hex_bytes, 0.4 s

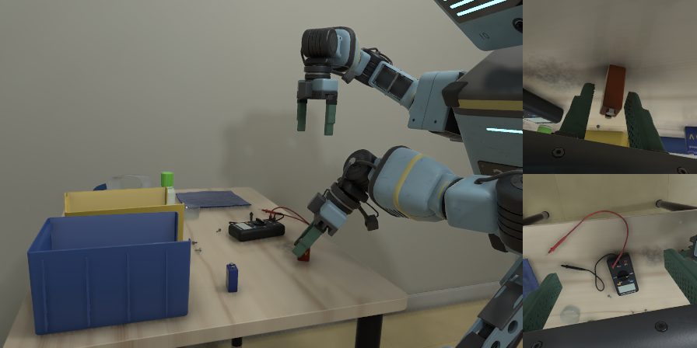R 137 62 1023, 0 100 0, 46 0 -89, 110. L 94 297 805, -58 81 10, -16 1 -99, 34. Camera 1047, 1 18 98, 100 -4 0

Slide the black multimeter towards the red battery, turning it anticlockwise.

4EE802AF07F37F77BA29E6AA7C954087C7E66D4B1F
